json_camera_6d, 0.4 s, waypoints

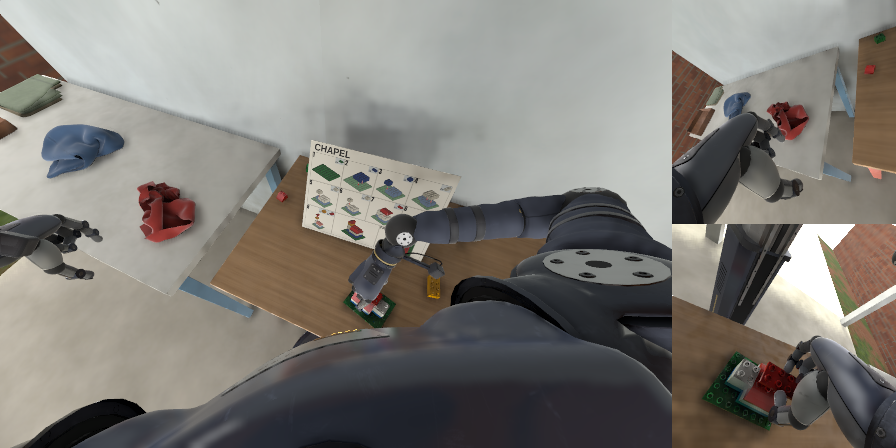R 86 189 603, 0 50 87, -64 67 -38, 17, tips 17 23 107, 18 65 108, 7 45 62, -10 43 56, -22 42 50. L -455 57 414, -1 50 87, 29 83 -48, 40, tips 15 -9 124, 15 -84 126, 6 -43 74, -10 -40 66, -21 -39 59. Base. Head -17 60. Camera 706, 0 -50 -87
{"right": {"position": [0.086, 0.189, 0.603], "rotation": [0.768, 0.556, -0.316, -0.640, 0.667, -0.382], "gripper": 0.017, "thumb": [0.017, 0.023, 0.107], "index": [0.018, 0.065, 0.108], "middle": [0.007, 0.045, 0.062], "ring": [-0.010, 0.043, 0.056], "little": [-0.022, 0.042, 0.050]}, "left": {"position": [-0.455, 0.057, 0.414], "rotation": [0.956, -0.252, 0.153, 0.295, 0.828, -0.478], "gripper": 0.040, "thumb": [0.015, -0.009, 0.124], "index": [0.015, -0.084, 0.126], "middle": [0.006, -0.043, 0.074], "ring": [-0.010, -0.040, 0.066], "little": [-0.021, -0.039, 0.059]}, "base": [0.000, 0.000, 0.000], "head": [-0.299, 1.049]}

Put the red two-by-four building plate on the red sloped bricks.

{"right": {"position": [0.086, 0.195, 0.618], "rotation": [0.766, 0.560, -0.317, -0.643, 0.664, -0.381], "gripper": 0.002, "thumb": [0.017, 0.025, 0.105], "index": [0.019, 0.059, 0.106], "middle": [0.007, 0.045, 0.062], "ring": [-0.010, 0.043, 0.055], "little": [-0.021, 0.040, 0.052]}, "left": {"position": [-0.455, 0.057, 0.414], "rotation": [0.956, -0.253, 0.152, 0.295, 0.827, -0.478], "gripper": 0.040, "thumb": [0.015, -0.009, 0.125], "index": [0.015, -0.085, 0.126], "middle": [0.006, -0.044, 0.074], "ring": [-0.010, -0.041, 0.064], "little": [-0.021, -0.039, 0.058]}, "base": [0.000, 0.000, 0.000], "head": [-0.296, 1.048]}
